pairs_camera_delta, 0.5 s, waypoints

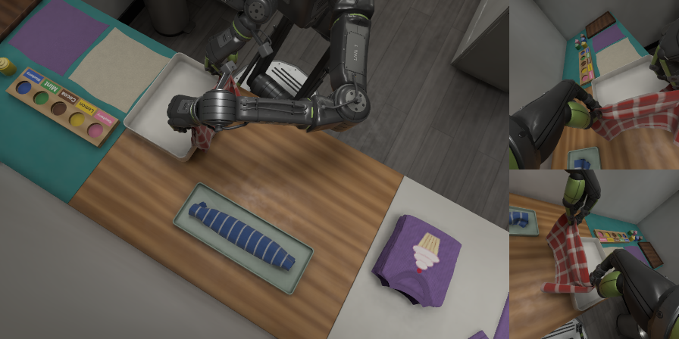R -84 -266 923, -2 34 94, -96 25 -11, 0, tips 11 54 117, 21 43 123, 3 60 125, -13 47 122, -27 48 109. L -163 -136 869, 1 18 98, 94 33 -7, 0, tips 17 -40 124, 23 -50 126, 8 -51 125, -12 -47 122, -27 -49 110. Base. Camera 1820, 3 -29 -96

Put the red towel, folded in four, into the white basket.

R: position x=+5 y=+2 z=+0 rotation rx=+0.3 ry=-0.2 rz=+0.0 thumb thumb_x=+9 thumb_y=+19 thumb_z=-13 index index_x=-3 index_y=-19 index_z=-11 middle middle_x=+1 middle_y=-10 middle_z=-5 ring ring_x=+0 ring_y=+0 ring_z=+0 little little_x=+0 little_y=+1 little_z=+0 | L: position x=+4 y=+4 z=-2 rotation rx=+0.1 ry=-0.4 rz=+0.0 thumb thumb_x=+5 thumb_y=-41 thumb_z=-25 index index_x=-5 index_y=+26 index_z=-13 middle middle_x=-3 middle_y=+12 middle_z=-7 ring ring_x=+0 ring_y=+0 ring_z=+0 little little_x=+0 little_y=+0 little_z=+0 | base forward=+3 left=-14 turn_left=+0.2
